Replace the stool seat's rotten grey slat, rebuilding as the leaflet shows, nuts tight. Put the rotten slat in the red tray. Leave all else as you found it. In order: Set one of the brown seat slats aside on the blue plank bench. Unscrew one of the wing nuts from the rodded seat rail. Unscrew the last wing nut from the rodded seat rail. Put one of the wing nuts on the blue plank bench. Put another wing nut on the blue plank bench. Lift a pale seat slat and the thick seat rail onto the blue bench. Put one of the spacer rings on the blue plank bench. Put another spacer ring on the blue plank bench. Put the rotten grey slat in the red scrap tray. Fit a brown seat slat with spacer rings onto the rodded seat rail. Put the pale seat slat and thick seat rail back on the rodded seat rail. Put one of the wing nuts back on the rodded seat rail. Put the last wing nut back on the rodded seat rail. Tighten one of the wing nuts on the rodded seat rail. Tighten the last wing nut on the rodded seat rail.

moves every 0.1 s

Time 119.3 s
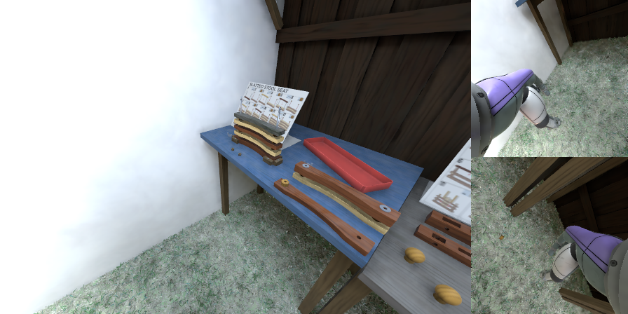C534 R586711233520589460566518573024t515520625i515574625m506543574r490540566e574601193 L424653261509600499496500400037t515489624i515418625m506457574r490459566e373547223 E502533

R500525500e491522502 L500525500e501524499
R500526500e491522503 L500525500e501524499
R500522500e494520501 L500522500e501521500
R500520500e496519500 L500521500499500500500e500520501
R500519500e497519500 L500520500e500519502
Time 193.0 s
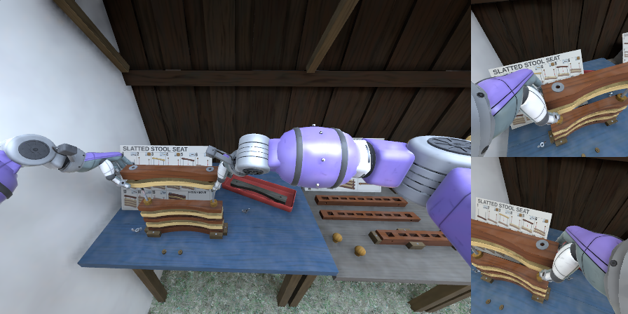C534 R484583344455589502503500600022t515521624i514572625m506545563r490543556e577536297 L414583346545589498497500400022t516479624i515428625m507455563r490457555e376548250 E502533

hold
hold
hold
R501502499501500500500 L500501499501500500500
R501504499 L500503499
R501504499 L500504499
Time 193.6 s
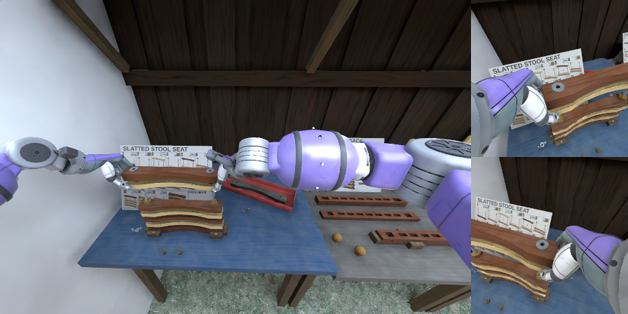C534 R484585344455589502503499600022t515521624i514572625m506545563r490543556e578537297 L414585346546589499497501400022t516479624i515428625m507455563r490457555e376549249 E502533

R500503500 L500504500
R500505500 L499504500
R500506500 L499505500
R501504500 L500504500
R501501500
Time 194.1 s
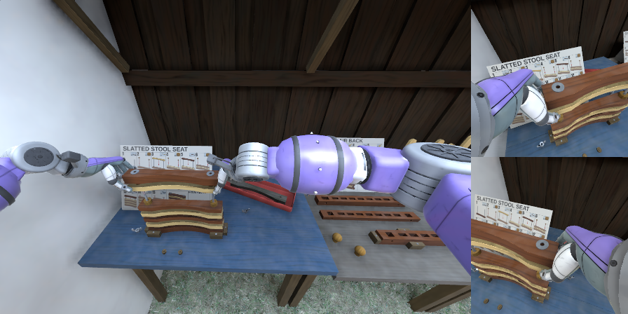C534 R484587344455589502503499600022t515521624i514572625m506545563r490543556e577539297 L414587346546589499497501400022t516479624i515428625m507455563r490457555e377549249 E502533

hold
hold
R500505500 L499505499
R500510499 L499510499
R500509499 L499509499
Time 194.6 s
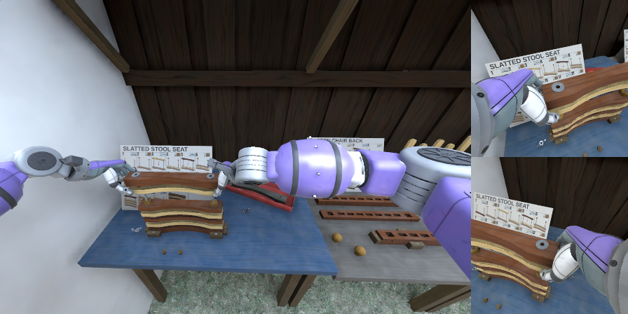C534 R484590344455589502503499600022t515521624i514572625m506545563r490543556e577541297 L414590346545589499497500400022t516479624i515428625m507455563r490457555e377550249 E502533

R500504500 L499504500501500500500
L500502500
R501502500 L500502500
R501502500 L500502500
R501502500 L500502500
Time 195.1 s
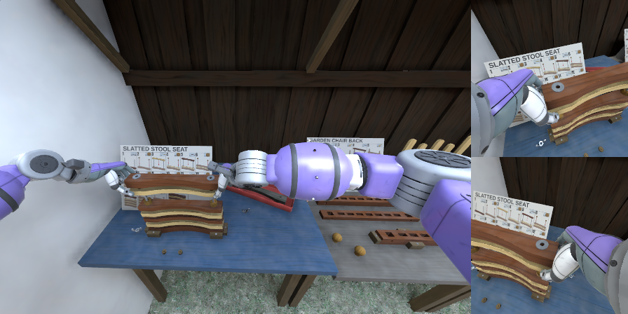C534 R484592344455589502503499600022t515521624i514572625m506545563r490543556e577542296 L414592346545589499497501400022t516479624i515428625m507455563r490457555e377550249 E502533

R500501500
hold
hold
hold
R501505500 L500505500
R501510500 L500510500
